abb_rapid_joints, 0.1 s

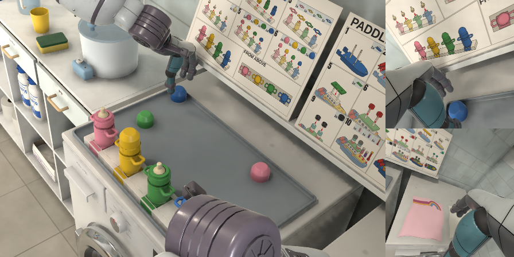R joints 104 65 -71 103 -113 73 -142, 770 -378 304, 1 0 -100, 100 0 1, 119, tips 21 -14 152, 30 130 154, 6 130 154. L joints 120 51 -123 84 -124 61 -85, 843 464 68, 1 0 -100, -71 -71 -1, 63, tips 21 -16 154, 34 -100 155, 9 -100 155. Torso joints 492. Camera 531 -653 912, 23 71 -66, 96 -26 6
T_ROB_R: MoveAbsJ [103.6,65.0,-70.6,102.8,-113.0,72.7,-142.0], vmax, fine, tool0;
T_ROB_R: g_MoveTo 119.0;
T_ROB_R: Set_thumb [21.3,-13.6,151.9];
T_ROB_R: Set_index [29.9,129.6,153.6];
T_ROB_R: Set_middle [5.7,130.3,154.5];
T_ROB_L: MoveAbsJ [119.6,51.2,-122.7,84.4,-124.0,60.8,-84.7], vmax, fine, tool0;
T_ROB_L: g_MoveTo 63.4;
T_ROB_L: Set_thumb [21.4,-15.9,153.5];
T_ROB_L: Set_index [33.6,-99.7,154.8];
T_ROB_L: Set_middle [8.6,-99.6,154.7];
Set_torso [491.6];

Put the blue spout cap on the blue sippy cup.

T_ROB_R: Set_index [30.0,129.5,153.6];
T_ROB_R: Set_middle [5.7,130.2,154.5];
T_ROB_L: MoveAbsJ [119.1,51.0,-122.8,84.1,-124.3,60.4,-84.3], vmax, fine, tool0;
T_ROB_L: g_MoveTo 61.5;
T_ROB_L: Set_thumb [21.4,-18.4,153.5];
T_ROB_L: Set_index [33.6,-97.8,154.8];
T_ROB_L: Set_middle [8.5,-97.5,154.7];
